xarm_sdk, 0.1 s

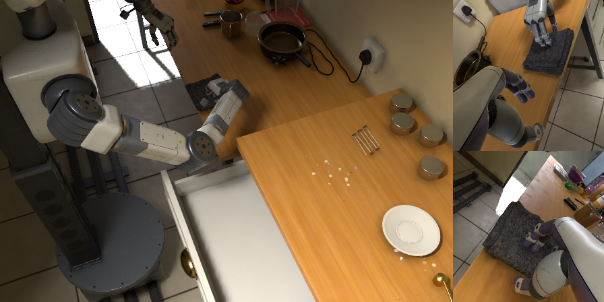R 525 114 771, -2 21 -98, -5 98 21, 46, tips 15 17 124, 24 77 125, 6 77 125, -10 40 66, -22 39 59. L 416 357 885, 1 0 -100, -73 68 0, 41, tips 15 -19 124, 24 -75 125, 6 -75 125, -10 -41 66, -21 -39 59. Camera 134 -984 2004, 22 56 -80, 93 -37 0
right.set_servo_cartesian([524.6, 113.9, 771.0, 168.1, -0.3, -177.2])
right.set_gripper_position(405)
right.move_thumb(15.2, 16.6, 124.2)
right.move_index(23.6, 77.4, 125.4)
right.move_middle(6.2, 77.2, 125.2)
right.move_ring(-9.8, 40.3, 66.0)
right.move_little(-21.5, 39.0, 59.3)
left.set_servo_cartesian([416.4, 357.4, 884.6, -179.7, 0.2, -132.8])
left.set_gripper_position(359)
left.move_thumb(15.1, -19.2, 124.2)
left.move_index(23.5, -74.5, 125.3)
left.move_middle(6.4, -74.8, 125.3)
left.move_ring(-9.9, -40.7, 65.8)
left.move_little(-21.0, -39.3, 59.3)

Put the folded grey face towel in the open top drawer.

right.set_servo_cartesian([524.5, 113.8, 766.6, 168.2, -0.3, -177.2])
right.set_gripper_position(407)
right.move_thumb(15.2, 16.4, 124.3)
right.move_index(23.6, 77.2, 125.4)
right.move_middle(6.2, 77.1, 125.2)
right.move_ring(-9.9, 40.3, 66.1)
right.move_little(-21.3, 39.0, 59.3)
left.set_servo_cartesian([416.7, 357.6, 884.1, -179.7, 0.2, -132.8])
left.set_gripper_position(360)
left.move_thumb(14.9, -18.7, 124.4)
left.move_index(23.7, -75.3, 125.1)
left.move_middle(6.4, -75.2, 125.4)
left.move_ring(-9.9, -40.7, 65.4)
left.move_little(-21.6, -39.0, 59.4)
